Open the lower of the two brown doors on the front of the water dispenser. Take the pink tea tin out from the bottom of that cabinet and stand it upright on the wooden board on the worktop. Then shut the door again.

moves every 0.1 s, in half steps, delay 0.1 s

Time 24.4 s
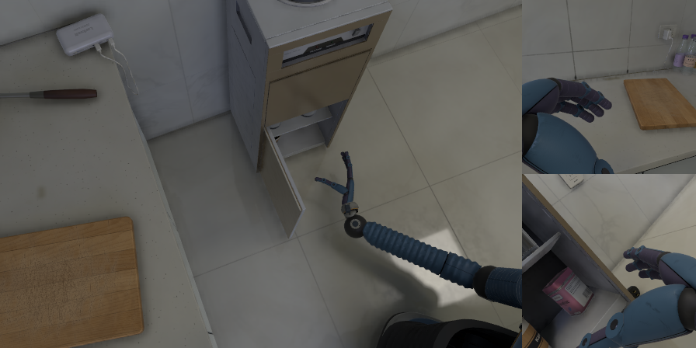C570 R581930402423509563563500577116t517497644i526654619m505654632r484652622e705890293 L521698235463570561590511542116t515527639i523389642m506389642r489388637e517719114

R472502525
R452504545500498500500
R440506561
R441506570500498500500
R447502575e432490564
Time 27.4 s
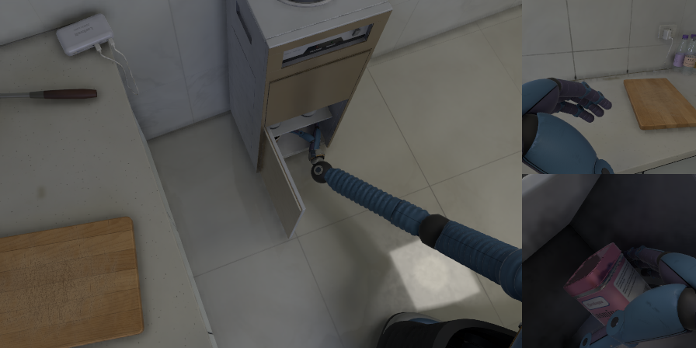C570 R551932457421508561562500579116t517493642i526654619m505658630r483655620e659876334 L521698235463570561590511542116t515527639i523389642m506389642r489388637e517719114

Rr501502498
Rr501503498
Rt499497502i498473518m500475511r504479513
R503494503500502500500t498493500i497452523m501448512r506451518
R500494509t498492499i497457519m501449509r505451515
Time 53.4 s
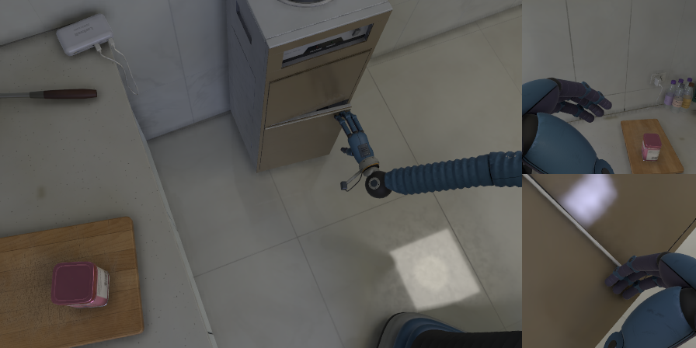C570 R584869417474567569476426563111t515478641i523605642m506604642r490606637e698772350 L521620235464571561590511542116t515527639i523389642m506389642r489388637e525658121

R489494530
R494496524
hold
R500496511500500500500m500503500
R499496508i500506500
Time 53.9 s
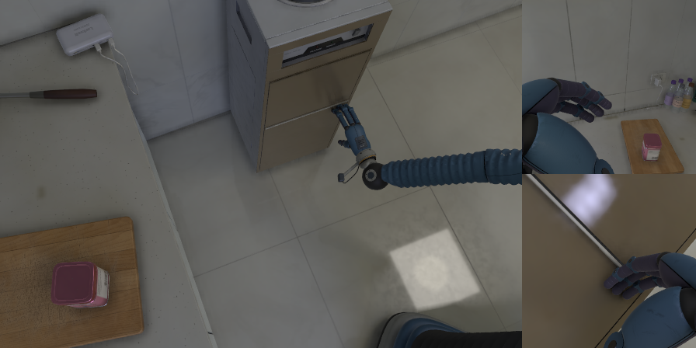C570 R582868423473567570476425562108t515478641i523600642m506602642r490606637e695772350 L521620235464571561590511542116t515527639i523389642m506389642r489388637e525658120

Ri500507499m499505500
R502494501i501508499
R507492490496500498500i501509499m499506500
R512486473495500498500i501509499e520492509
R518484458m500501500e528492510
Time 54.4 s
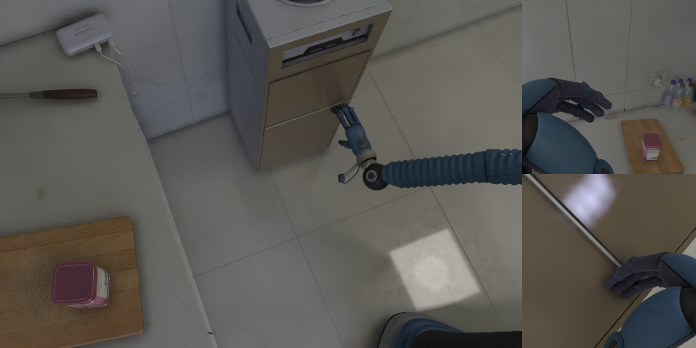C570 R583868423473566570476425562110t515478641i523602642m506604642r490606637e696772351 L521620235464571561590511542116t515527639i523389642m506389642r489388637e525658121

R520482450496500498500i500498500m501498500
R521484448i500496501
R521482448496500498500i499496501
R521482448m500499500
R521484448498500499500i500499500
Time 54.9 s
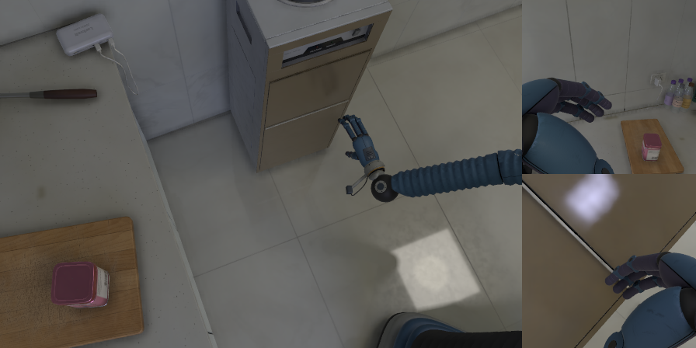C570 R588865410474569567475428565112t515478641i523606642m506605642r490606637e705770353 L521620235464571561590511542116t515527639i523389642m506389642r489388637e525658120

R519484447498500499500
R516486459498500499500e516496503
R509490480
hold
hold
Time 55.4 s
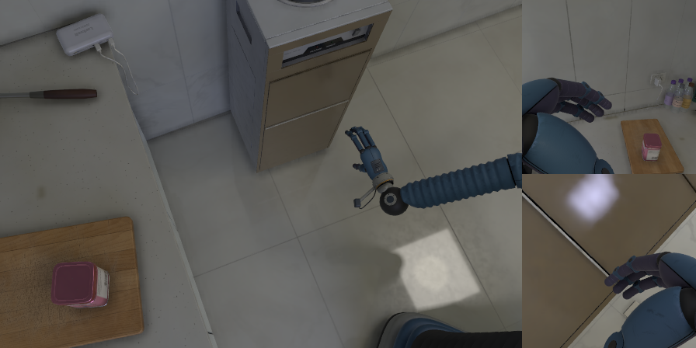C570 R592862399475571566475429566112t515478641i523605642m506605642r490606637e711769353 L521620235464571561590511542116t515527639i523389642m506389642r489388637e525658121

R501496498
hold
hold
R497496497
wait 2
R501496498
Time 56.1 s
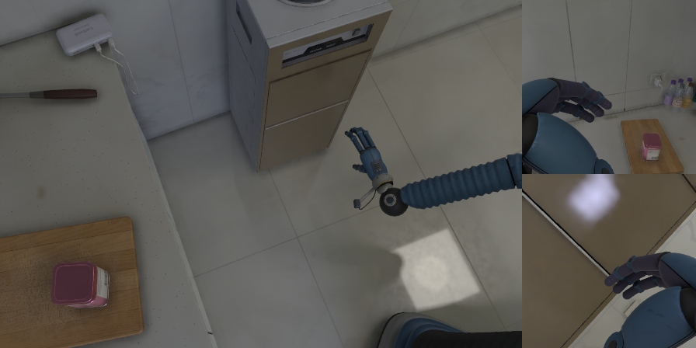C570 R592862398475571566475429566112t515478641i523605642m506605642r490606637e711769353 L521620235464571561590511542116t515527639i523389642m506389642r489388637e525658121

hold
hold
hold
hold
hold
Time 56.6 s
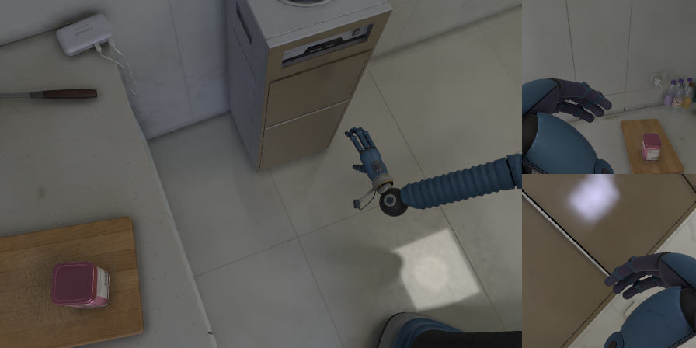C570 R592863398475571566475429566112t515478641i523605642m506605642r490606637e711769353 L521620235464571561590511542116t515527639i523389642m506389642r489388637e525658121

hold
hold
hold
hold
hold
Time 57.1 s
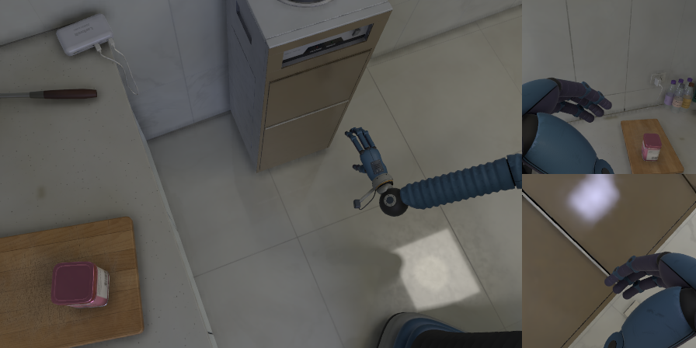C570 R592863398475571566475429566112t515478641i523605642m506605642r490606637e711769353 L521620235464571561590511542116t515527639i523389642m506389642r489388637e525658121

done
